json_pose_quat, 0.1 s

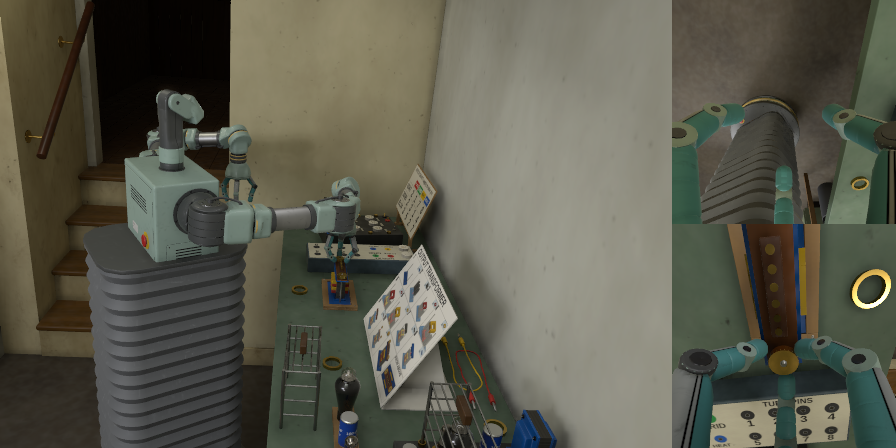R 583 -21 963, 0 0 -100, -43 91 0, 32, tips 0 -26 146, 20 8 145, -20 15 147. L 398 401 1049, 1 0 -100, 100 0 1, 81, tips 0 48 146, 42 -25 146, -42 -24 147. Base. Camera -449 -1477 1779, 53 77 -36, 84 -54 8
{"right": {"position": [0.583, -0.021, 0.963], "rotation": [0.001, 0.218, -0.976, 0.001], "gripper": 0.032, "thumb": [0.000, -0.026, 0.146], "index": [0.020, 0.008, 0.145], "middle": [-0.020, 0.015, 0.147]}, "left": {"position": [0.398, 0.401, 1.049], "rotation": [0.003, 0.708, 0.706, 0.003], "gripper": 0.081, "thumb": [0.000, 0.048, 0.146], "index": [0.042, -0.025, 0.146], "middle": [-0.042, -0.024, 0.147]}, "base": [0.000, 0.000, 0.000]}

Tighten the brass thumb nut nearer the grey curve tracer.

{"right": {"rotation": [0.002, 0.435, -0.901, -0.003], "gripper": 0.026, "thumb": [0.000, -0.023, 0.147], "index": [0.017, 0.010, 0.147], "middle": [-0.017, 0.010, 0.147]}, "left": {"position": [0.399, 0.401, 1.049], "gripper": 0.080, "index": [0.042, -0.024, 0.146]}}
